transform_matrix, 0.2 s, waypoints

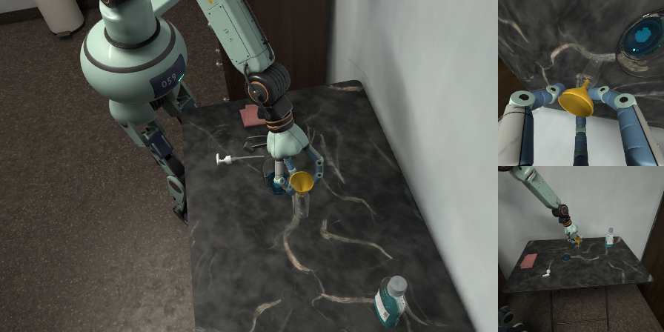R 630 -136 861, 41 -16 -90, 3 99 -16, 45, tips 0 -35 147, 18 10 146, -31 18 147. Camera 938 -611 1692, -42 43 -80, 80 59 -10
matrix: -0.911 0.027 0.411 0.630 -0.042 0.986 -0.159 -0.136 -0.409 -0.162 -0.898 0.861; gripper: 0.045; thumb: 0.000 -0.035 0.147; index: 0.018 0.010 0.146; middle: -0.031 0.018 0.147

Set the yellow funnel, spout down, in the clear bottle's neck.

matrix: -0.912 0.028 0.408 0.630 -0.040 0.987 -0.157 -0.136 -0.407 -0.160 -0.899 0.861; gripper: 0.030; thumb: 0.000 -0.031 0.146; index: 0.015 0.009 0.145; middle: -0.025 0.014 0.145
